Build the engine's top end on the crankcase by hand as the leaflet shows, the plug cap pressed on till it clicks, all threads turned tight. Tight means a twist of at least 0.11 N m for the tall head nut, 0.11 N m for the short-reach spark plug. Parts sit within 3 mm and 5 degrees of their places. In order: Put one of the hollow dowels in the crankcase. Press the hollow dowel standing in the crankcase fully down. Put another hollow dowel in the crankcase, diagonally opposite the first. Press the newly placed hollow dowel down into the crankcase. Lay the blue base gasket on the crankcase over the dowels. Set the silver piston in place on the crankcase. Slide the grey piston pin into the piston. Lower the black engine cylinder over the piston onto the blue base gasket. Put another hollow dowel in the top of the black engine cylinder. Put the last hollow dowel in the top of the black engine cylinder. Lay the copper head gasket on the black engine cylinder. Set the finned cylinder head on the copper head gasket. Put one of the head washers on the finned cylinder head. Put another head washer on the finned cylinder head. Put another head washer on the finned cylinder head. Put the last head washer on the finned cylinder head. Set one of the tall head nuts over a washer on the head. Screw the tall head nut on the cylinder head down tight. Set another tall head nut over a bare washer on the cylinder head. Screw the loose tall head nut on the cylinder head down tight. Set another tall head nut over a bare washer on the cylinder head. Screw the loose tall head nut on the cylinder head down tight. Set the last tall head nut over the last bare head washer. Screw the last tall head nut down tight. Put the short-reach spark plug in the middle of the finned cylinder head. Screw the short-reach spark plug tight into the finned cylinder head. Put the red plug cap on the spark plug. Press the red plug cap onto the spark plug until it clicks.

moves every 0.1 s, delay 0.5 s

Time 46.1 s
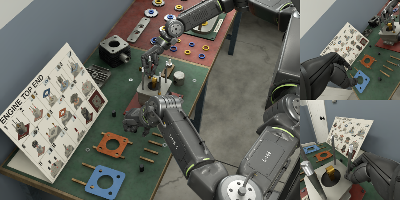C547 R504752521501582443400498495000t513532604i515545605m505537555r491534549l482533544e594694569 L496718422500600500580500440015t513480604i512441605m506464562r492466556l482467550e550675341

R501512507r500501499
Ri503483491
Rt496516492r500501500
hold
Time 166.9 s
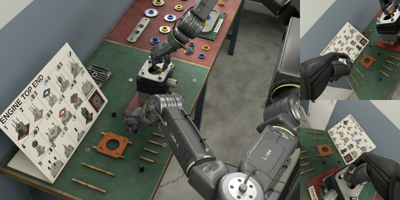C547 R513726499500600500400500495002t513529604i513548605m505538554r492535548l482534544e582654555 L497718423500600500580500440000t528435579i524408602m505466554r492468549l482468546e550673341

hold
R502508501501500501500
R502515501
R502518500
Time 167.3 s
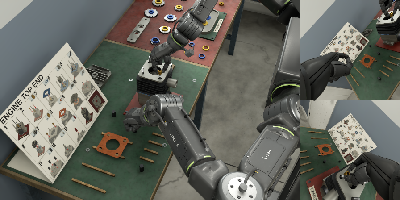C547 R513727499500600500400500495002t513529604i513548605m505538554r492535548l482534544e581654554 L497718423500600500580500440000t528435579i524408602m505466554r492468549l482468546e550673341

R502516500
R502510500
hold
hold
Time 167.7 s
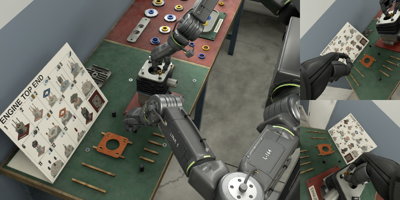C547 R513728499500600500400500495002t513529604i513548605m505538554r492535548l482534544e581654554 L497718423500600500580500440000t528435579i524408602m505466554r492468549l482468546e550673341

hold
hold
Rt500504499i500496499
Rt500499500i500499500
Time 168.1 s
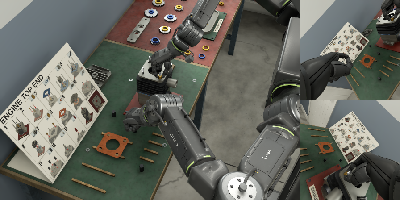C547 R513733499500600501400500495002t513529604i513549605m505538554r492535548l482534544e580658555 L497718423500600500580500440000t528435579i524408602m505466554r492468549l482468546e550673341

Ri500501500
Rt500498500i500501500
Rt500498500i500502500
Rt500497500i499503500
Rt500492500i499508500m500500502r500500502l500500501
